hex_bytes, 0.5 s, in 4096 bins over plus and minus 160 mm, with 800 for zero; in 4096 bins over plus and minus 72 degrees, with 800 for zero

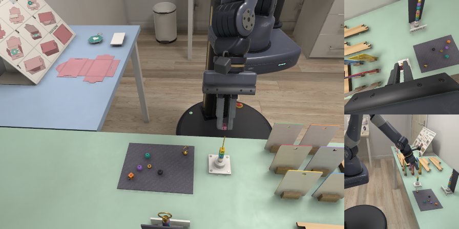R 105 406 353, -6 85 -52, -100 -1 9, 12. Camera 566, -3 72 69, 100 4 0

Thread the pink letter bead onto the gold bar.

85E7CE8AC800800800EBF
